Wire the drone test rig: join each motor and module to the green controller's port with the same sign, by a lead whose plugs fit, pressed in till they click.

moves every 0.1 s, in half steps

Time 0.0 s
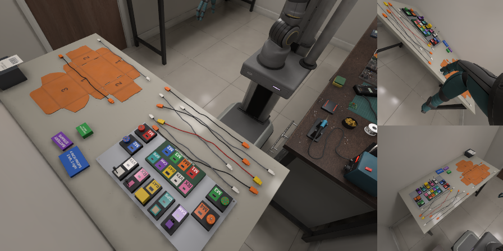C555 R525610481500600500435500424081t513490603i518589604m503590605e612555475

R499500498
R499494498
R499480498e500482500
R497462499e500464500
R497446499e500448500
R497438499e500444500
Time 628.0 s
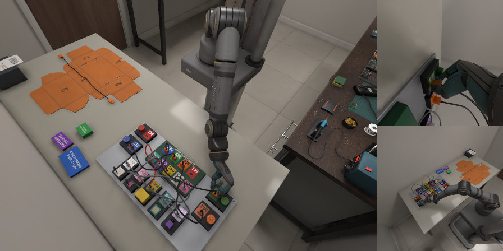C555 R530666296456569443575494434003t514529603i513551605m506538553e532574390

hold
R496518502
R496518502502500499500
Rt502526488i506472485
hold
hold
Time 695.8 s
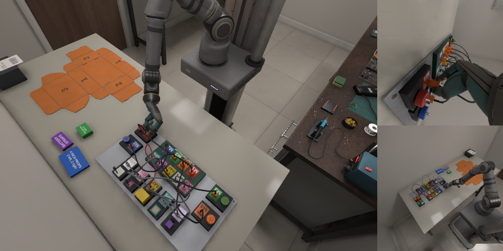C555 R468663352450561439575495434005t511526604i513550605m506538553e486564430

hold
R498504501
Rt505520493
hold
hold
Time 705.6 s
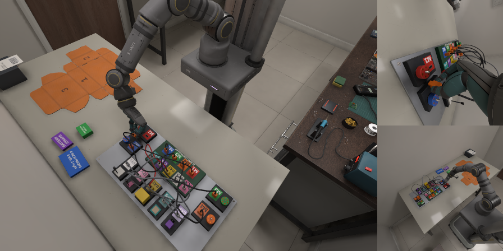C555 R457664350474591467584505446005t513526604i513550605m506538553e491567415

R501522508
R503518507
R502514506
R502510504
hold
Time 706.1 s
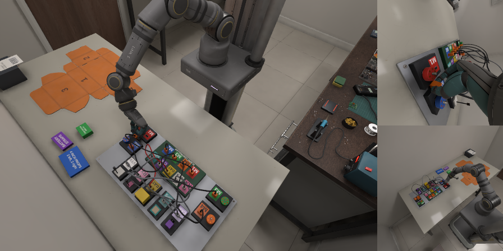C555 R457667351475592468584504445005t512527604i513550605m506538553e490569415

Rt502515495i503484494
R500502500t501505499i501495499
Rt501499500i499500500
Rt501498500i499501500
Rt501498500i499501499
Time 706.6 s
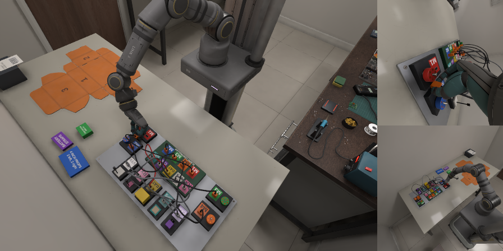C555 R457667351475592468584504445007t512525604i513553606m506538553e490569415

Rt501497500i500501499
Rt501494500i500505499m500500501
Rt502493501i500506500m500500503
Rt502493501i500504500m500500505
Rt501494501m500500505
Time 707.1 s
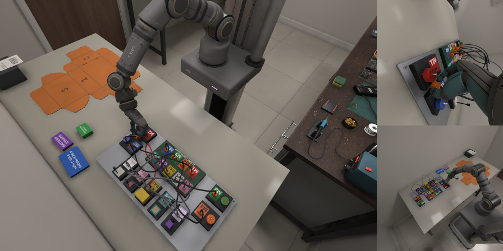C555 R457667351475592468584504445014t513521604i513558605m506538556e490569415

Rt501494501m500500505
R498500501m500499504
R496498500t500495501m500499503
hold
Rm499500501
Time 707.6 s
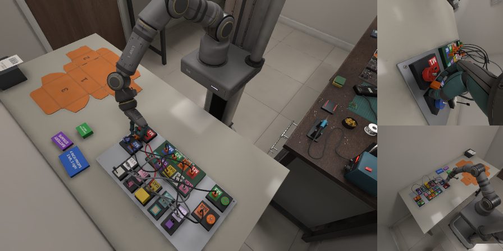C555 R457667351475592469584504445017t514518605i513558605m505537562e490569415

hold
Rt499498500m500500501
Rt499499500
hold
R499500498498502496500t499500500
R498498496495508493500
R498498494493516490500t499501500
R497498493492520486500t498501500
R497498493492520486500t498502500
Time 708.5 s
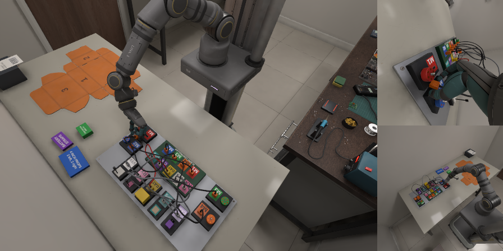C555 R457666350477592467579498439017t513518605i513558605m506537562e489569416

R498500494493516488500
R498502496495512493500
R499504498t499503499
R499504498499502498500
hold
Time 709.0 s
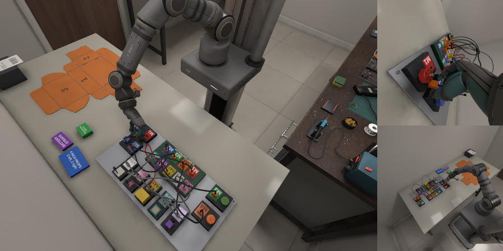C555 R457666350479592466574493433016t512519604i513558605m506537562e488569417

Rt500504500i500498500
Rt501504500i500496500
Rt501504500
Rt501504500i500496500
Rt500504500i500496500
Rt500504500i500496500
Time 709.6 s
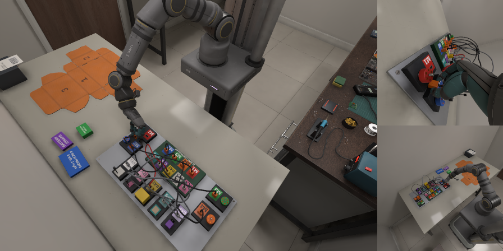C555 R457666350479592466574492433009t513523604i513553605m506537562e488570417

Rt500504500i500496500
Rt500505500
Rt501507498i501494498m500500499
Rt501514496i502487495m500500497
Rt502520493i504481492
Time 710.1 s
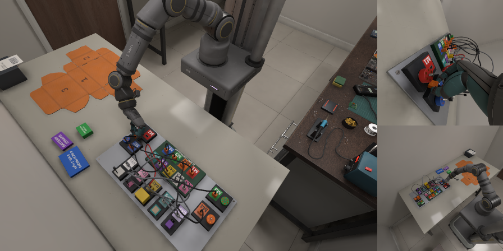C555 R457666350479592466574492433006t513525604i513550605m506537561e488570417

Rt502519493m500500497
Rt502520493i501481492m500500497
R501504502i495481491
Rt504518493m500500497
hold
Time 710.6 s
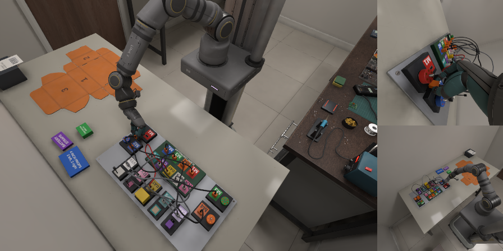C555 R457666350479592466574492433004t511527604i514550605m506537557e488570417

Rt506518493i503481492m500500497
hold
hold
Rt503519493m500501498
hold
